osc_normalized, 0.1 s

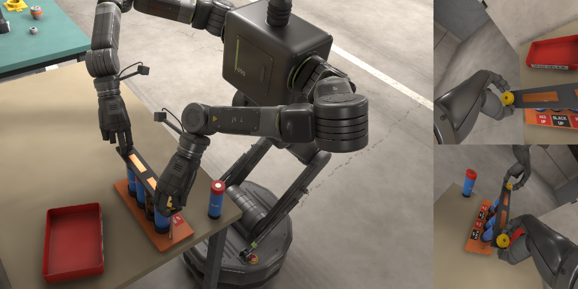R 487 -63 178, 0 -1 -100, 29 96 -1, 36, tips 14 22 124, 24 72 125, 6 73 125, -10 41 59, -22 40 56. L 493 182 180, -1 0 -100, -92 -39 1, 37, tips 15 -20 124, 24 -72 126, 6 -73 125, -9 -39 65, -22 -39 59. Base. Camera 805 651 925, -49 -52 -69, -78 62 9

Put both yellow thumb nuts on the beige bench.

[0.000, -0.001, -0.003, 0.001, -0.002, -0.168, 0.24, 0.000, 0.000, 0.000, 0.000, 0.000, 0.000, 0.000, 0.000, 0.000, 0.000, 0.006, 0.022, 0.000, 0.000, 0.000, 0.000, 0.004, 0.001, -0.007, -0.005, -0.161, 0.22, 0.000, 0.000, 0.000, 0.000, 0.000, 0.000, 0.000, 0.000, 0.000, -0.007, -0.006, 0.006, 0.000, 0.000, 0.000, 0.000, 0.000, 0.000]
